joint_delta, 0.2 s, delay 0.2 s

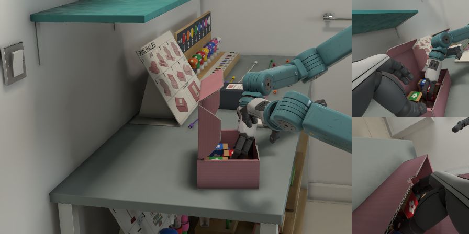R joints 59 12 -69 80 57 -50 -45, 520 67 41, 42 4 -91, -10 100 0, 55, tips 15 11 125, 22 81 125, 3 82 125. L joints 13 53 -4 111 104 -56 -25, 442 228 178, 2 -60 -80, -70 56 -44, 54, tips 15 -12 124, 21 -82 126, 4 -82 125. Torso joints 322. Base. Camera 418 1602 653, 16 -94 -30, -99 -16 -3

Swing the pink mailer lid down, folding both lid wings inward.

R543522534570527431549499t500500500i500501500m501500500 L533494493449519469469501t500500500i500500500m500500500 B500500500
